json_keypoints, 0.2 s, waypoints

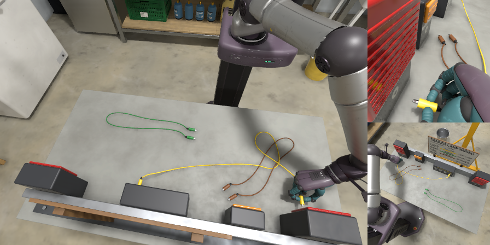R 587 250 30, 44 1 -90, 2 -100 0, 2, tips 17 34 106, 18 57 108, 6 45 64, -10 43 57, -22 42 52. Base. Camera 753 -103 772, -47 -12 -87, -19 98 -3
{"arm": {"points": [534.1, 249.4, 138.0, 586.5, 261.3, 30.1, 587.0, 239.5, 30.1], "thumb": [17.3, 33.9, 106.4], "index": [18.5, 56.6, 108.0], "middle": [6.4, 44.7, 64.0], "ring": [-10.4, 43.1, 56.9], "little": [-22.2, 41.8, 52.0]}, "base": [0.0, 0.0, 0.000]}

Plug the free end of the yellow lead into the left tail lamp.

{"arm": {"points": [539.1, 250.7, 138.1, 591.7, 260.1, 30.1, 591.6, 240.1, 30.2], "thumb": [17.4, 36.1, 105.0], "index": [19.1, 52.2, 105.5], "middle": [6.4, 44.5, 63.5], "ring": [-10.5, 43.2, 56.8], "little": [-21.9, 41.7, 52.1]}, "base": [0.0, -0.1, 0.000]}
